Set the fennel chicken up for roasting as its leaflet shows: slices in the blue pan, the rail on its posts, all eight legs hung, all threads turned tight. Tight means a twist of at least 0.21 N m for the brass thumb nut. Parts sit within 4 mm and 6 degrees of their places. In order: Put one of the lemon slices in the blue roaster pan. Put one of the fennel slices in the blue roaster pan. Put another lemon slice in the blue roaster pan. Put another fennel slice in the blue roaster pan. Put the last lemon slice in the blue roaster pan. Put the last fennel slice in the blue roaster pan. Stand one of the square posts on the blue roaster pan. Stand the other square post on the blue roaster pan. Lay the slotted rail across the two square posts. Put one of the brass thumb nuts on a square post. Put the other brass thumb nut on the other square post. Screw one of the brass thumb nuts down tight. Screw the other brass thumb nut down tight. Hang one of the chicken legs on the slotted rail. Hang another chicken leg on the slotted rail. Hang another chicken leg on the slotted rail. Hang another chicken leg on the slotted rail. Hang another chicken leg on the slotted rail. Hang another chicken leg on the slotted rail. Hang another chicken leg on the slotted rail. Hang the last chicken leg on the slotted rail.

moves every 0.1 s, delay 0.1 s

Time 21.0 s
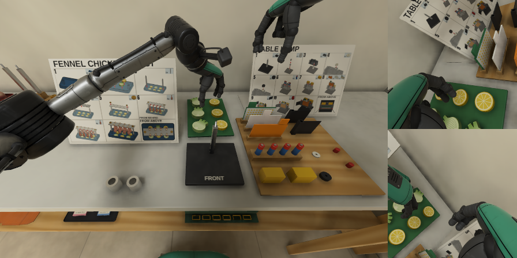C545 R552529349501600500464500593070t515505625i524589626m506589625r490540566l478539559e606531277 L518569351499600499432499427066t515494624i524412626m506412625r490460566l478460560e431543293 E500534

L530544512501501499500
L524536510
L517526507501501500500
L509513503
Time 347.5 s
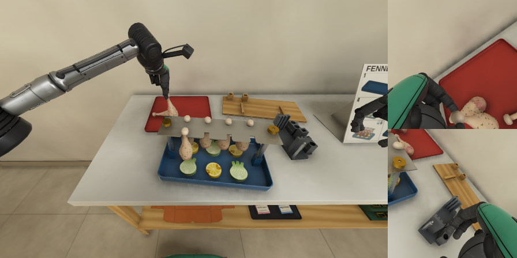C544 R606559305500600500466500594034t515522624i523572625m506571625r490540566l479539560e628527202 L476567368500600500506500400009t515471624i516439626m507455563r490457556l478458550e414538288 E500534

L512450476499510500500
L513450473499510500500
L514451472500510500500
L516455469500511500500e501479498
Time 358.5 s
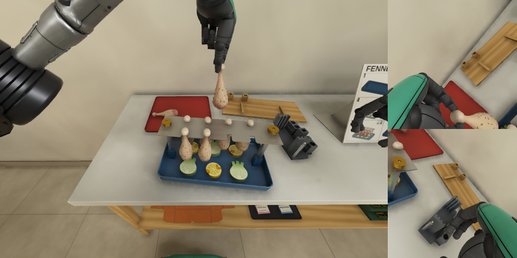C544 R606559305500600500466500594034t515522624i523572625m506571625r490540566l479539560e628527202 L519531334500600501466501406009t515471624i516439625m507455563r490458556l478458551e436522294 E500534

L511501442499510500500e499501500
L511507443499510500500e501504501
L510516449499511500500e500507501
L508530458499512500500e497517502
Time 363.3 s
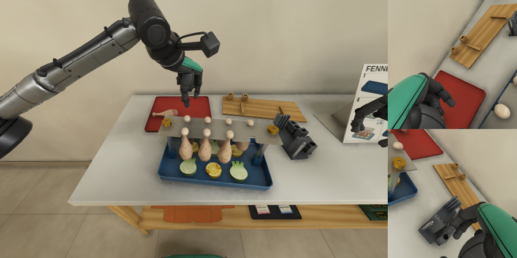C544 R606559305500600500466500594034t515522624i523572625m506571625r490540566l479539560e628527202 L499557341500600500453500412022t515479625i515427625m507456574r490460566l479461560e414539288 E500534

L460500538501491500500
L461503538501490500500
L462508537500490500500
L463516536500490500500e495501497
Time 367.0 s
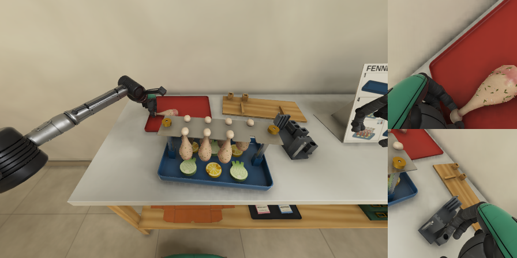C544 R606559305500600500466500594034t515522624i523572625m506571625r490540566l479539560e628527202 L453606384500600500497500400007t515468624i516437625m507456568r491460561l479460555e413555284 E500534

L508470500m500500497r500499497l500499498
L513466499
L520463499m500500497r499499498l500499498
L525464499e512483510
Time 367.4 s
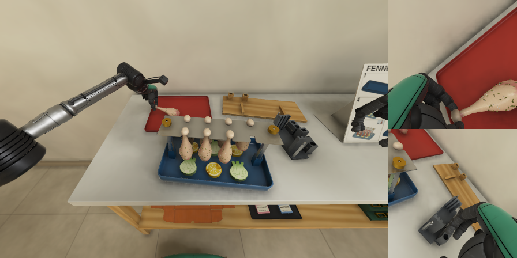C544 R606559305500600500466500594034t515522624i523572625m506571625r490540566l479539560e628527202 L457594384500600500497500400007t515468624i516437625m507456565r491459558l479459553e414551285 E500534

L532467499
L535469499m500499499r500499499l500499499
L532465498
L526458497
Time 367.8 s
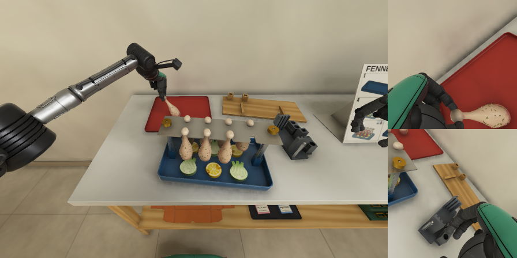C544 R606559305500600500466500594034t515522624i523572625m506571625r490540566l479539560e628527202 L470580384500600500497500400007t515468624i516437625m507456563r490458556l478458551e420546290 E500534

L522454490500503500500
L520453482500505500500
L521452475500506500500e499479501
L522454471499507500500
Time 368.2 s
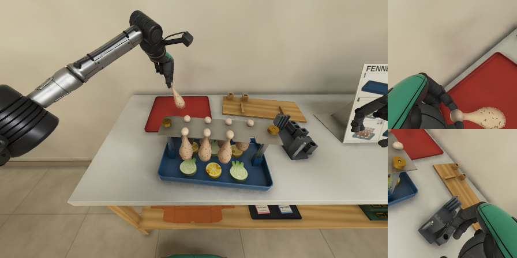C544 R606559305500600500466500594034t515522624i523572625m506571625r490540566l479539560e628527202 L478564381500600501494501400007t515469624i516437625m507455563r490458556l478458551e424539292 E500534

L522455470499508500500
L523455470499508500500
L524457468500508500500t502488497r500499500
L526461465500508500500
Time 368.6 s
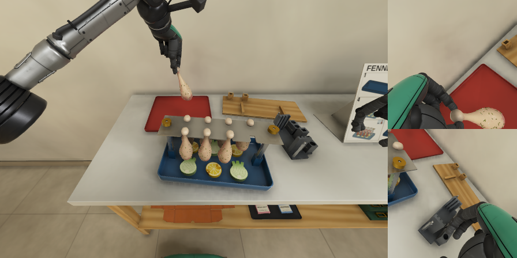C544 R606558305500600500466500594034t515522624i523572625m506571625r490540566l479539560e628527202 L489543367500600500483500402007t515469624i516437625m507455563r490458556l478458551e425531292 E500534

L528467462499508500500
L531474459499508500500e507486500
L534485456499508500500
L534492455500508500500
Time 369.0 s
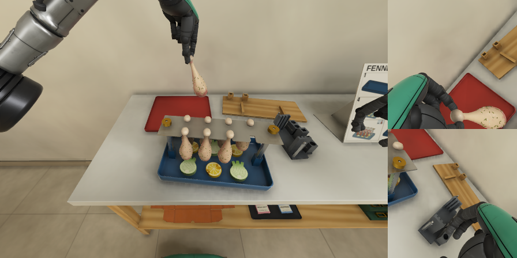C544 R606559305500600500466500594034t515522624i523572625m506571625r490540566l479539560e628527202 L501531351500600501472500404008t515469624i516437625m507455563r490457556l478458551e427525292 E500534

L535496454500508500500
L535498454499507500500
L535500454499507500500
L535500454499507500500
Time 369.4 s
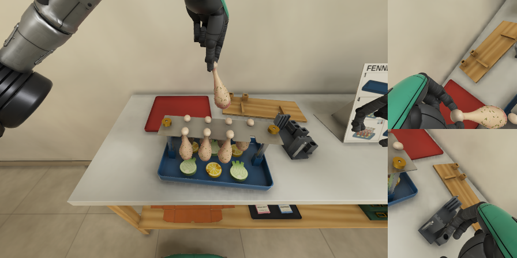C544 R606558305500600500466500594034t515522624i523572625m506571625r490540566l479539560e628527202 L515530332500600501462500408008t515469624i516437625m507455563r490457556l478458551e432523293 E500534

L535499453499508500500e517487500
L536499453500508500500e514473496
L535503454500508499500e512473495
L532511456499508499500
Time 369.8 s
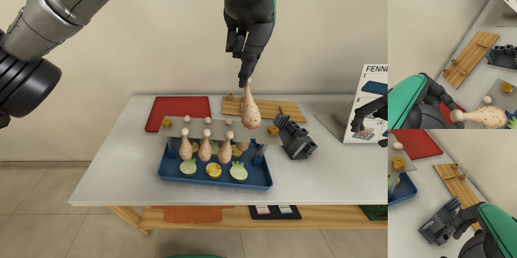C544 R606559305500600500466500594034t515522624i523572625m506571625r490540566l479539560e628527202 L530530313499600501452501412008t515469624i516437625m507455563r490457556l478458551e439518293 E500534

L527525464499509500500
L521539473499509500500
L512549485500509500500
L505553494500508499500t503488497i501512497e491528505
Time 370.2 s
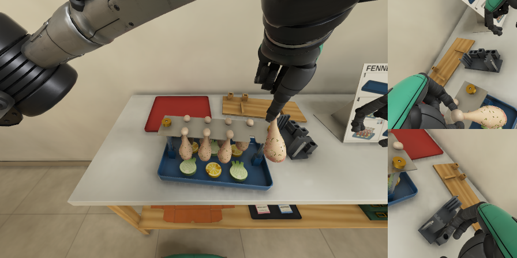C544 R606559305500600500466500594034t515522624i523572625m506571625r490540566l479539560e628527202 L540542300499600500441500419008t515469624i516437625m507455563r490457556l478458551e445518294 E500534

L500553500500507499500e488527503
L499548503499506500500e489525502
L501532509500504500500
L502517515
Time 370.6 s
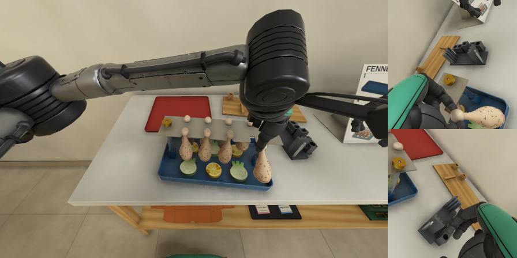C544 R606559305500600500466500594034t515522624i523572625m506571625r490540566l479539560e628527202 L541563300499600500434500425007t517469625i515437626m507455563r490457556l478458551e441529295 E500534

L501505512
L500501505t500488496
hold
hold
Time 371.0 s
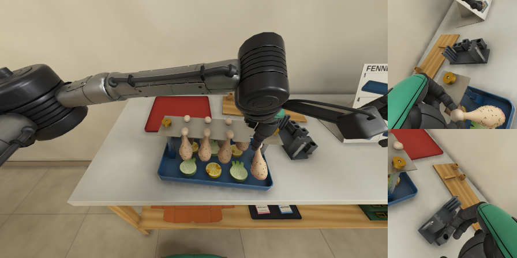C544 R606559305500600500466500594034t515522624i523572625m506571625r490540566l479539560e628527202 L541566304500600500433500425007t517468625i515437626m507455563r490457556l478458551e440532295 E500534

L500500505
L501500512
L501500516499499499500
L501500516
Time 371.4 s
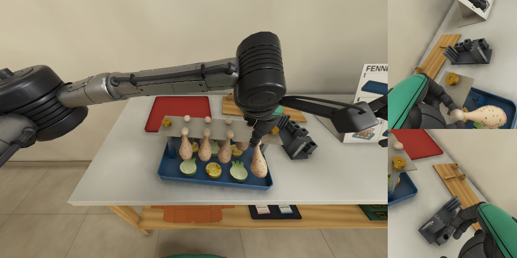C544 R606559305500600500466500594034t515522624i523572625m506571625r490540566l479539560e628527202 L541566307500600500433500425007t517468624i515437626m507455563r490457556l478458551e440532295 E500534

L501501513
L501501510501500500500
L502501506
hold
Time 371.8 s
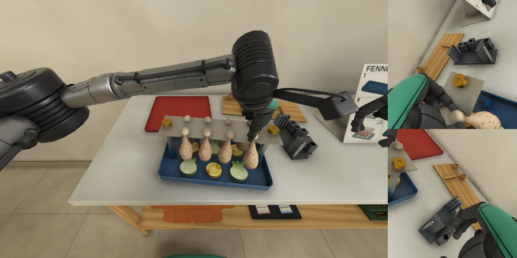C544 R606559305500600500466500594034t515522624i523572625m506571625r490540566l479539560e628527202 L542566312500600500434500425008t515470624i515438626m507455563r490457556l478458551e441533295 E500534

hold
hold
Lt501493499i501506499
Lt500501500i500501500
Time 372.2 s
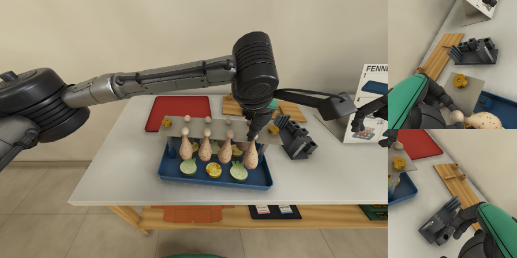C544 R606559305500600500466500594034t515522624i523572625m506571625r490540566l479539560e628527202 L542566312500600500434500425008t515470624i515438626m507455563r490457556l478458551e441533295 E500534

Li500499500
Lt500502500i500499500
Lt500501500i500498500
L499500500t500502500i500497500
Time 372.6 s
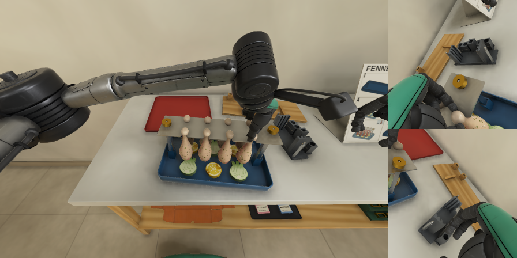C544 R606559305500600500466500594034t515522624i523572625m506571625r490540566l479539560e628527202 L542566312500600500434500425011t515472625i515436626m507455563r490457556l478458551e441533295 E500534

Lt500507499i500492499m500501504r500501502l500501503
Lt500506500r500502506
Lm500502508r500501505l501502506
Lm499501507r500501503l500501503
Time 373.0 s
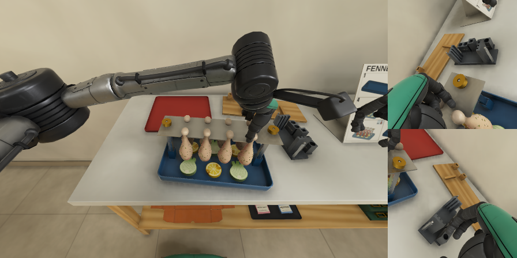C544 R606559305500600500466500594034t515522624i523572625m506571625r490540566l479539560e628527202 L542566312500600500434500425020t515478624i515429625m507456566r490459560l478459554e441533295 E500534

L500495499m499500506r500500502l500500503
L499486499r500500502l500500502
L492477496m500499502r500500502
L481471492i500501500r500500502e483484497
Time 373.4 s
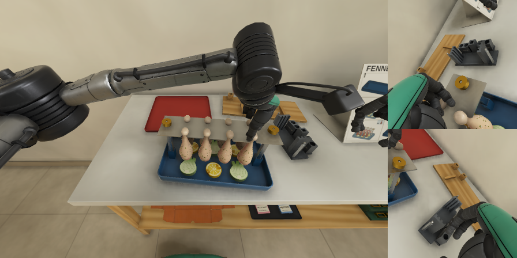C544 R606559305500600500466500594034t515522624i523572625m506571625r490540566l479539560e628527202 L541563311500600500434500425021t515479625i515427625m506457573r490459563l478460558e441532295 E500534

L471469487r500500502l501500501e476486496
L465469485e472488494
L467474486r500501501e475493494
L475479490r500501501l500501501e480492494
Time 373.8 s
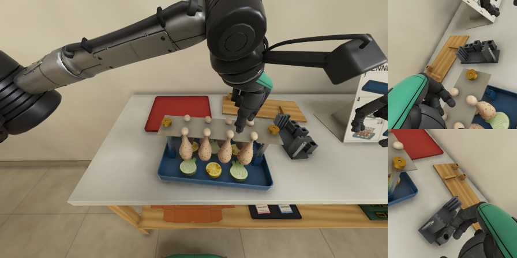C544 R606559305500600500466500594034t515522624i523572625m506571625r490540566l479539560e628527202 L532552307501600501434501425021t515479625i515428625m506456574r490459565l479460559e432527294 E500534

L485489493
L494495497
hold
hold
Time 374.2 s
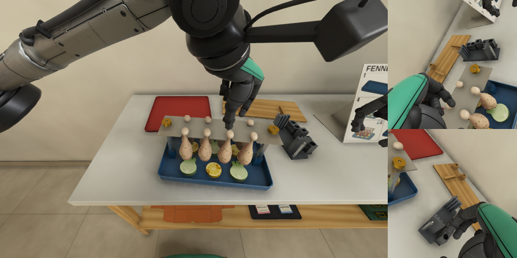C544 R606559305500600500466500594034t515522624i523572625m506571625r490540566l479539560e628527202 L524547304500600500434501425021t515479625i515428625m506456574r490460566l479461560e426525292 E500534

hold
hold
hold
hold
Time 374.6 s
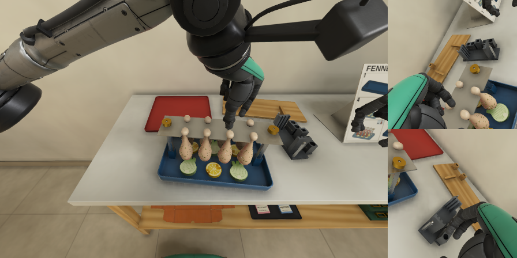C544 R606559305500600500466500594034t515522624i523572625m506571625r490540566l479539560e628527202 L524547304500600500434500425021t515479625i515428625m506456574r490460566l479461560e427525292 E500534

hold
hold
hold
hold
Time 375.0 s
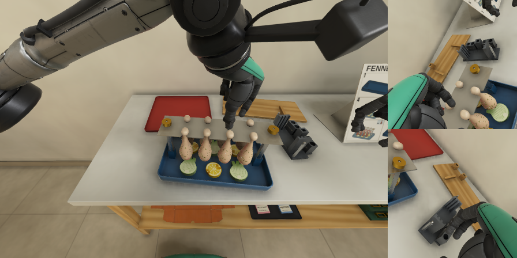C544 R606559305500600500466500594034t515522624i523572625m506571625r490540566l479539560e628527202 L524547304500600500434500425021t515479625i515428625m506456574r490460566l479461560e427525292 E500534

done
